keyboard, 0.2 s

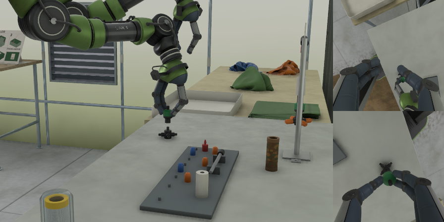R 8 296 1295, -11 99 8, -77 -13 62, 17, tips 0 -18 143, 12 17 146, -12 17 146. L 54 126 1475, -8 99 7, 75 10 -65, 38, tips 0 28 145, 12 -27 147, -12 -27 147. Base. Camera 380, 0 22 97, 100 -1 0

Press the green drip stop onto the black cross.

R> f8 x14
